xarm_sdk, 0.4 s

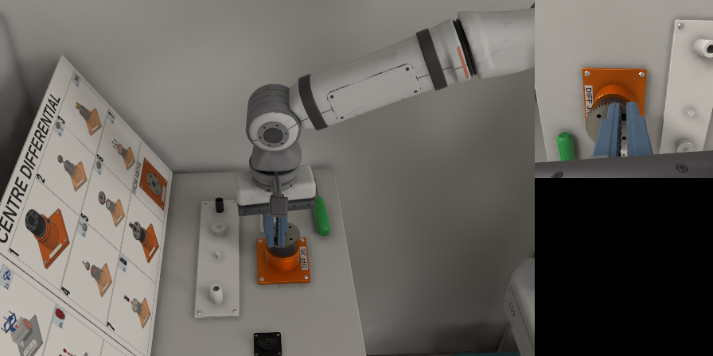R 594 -15 79, 0 0 -100, 99 14 0, 5. Base. Camera 595 675 794, 1 -76 -65, -100 0 -2
arm.set_servo_cartesian([593.6, -14.5, 78.5, 179.8, -0.1, 98.1])
arm.set_gripper_position(42)
base.move(0.0, 0.0, 0.0)

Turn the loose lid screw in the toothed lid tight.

arm.set_servo_cartesian([599.7, -16.2, 78.4, 179.8, -0.1, 47.8])
arm.set_gripper_position(0)
base.move(0.1, 0.0, 0.0)
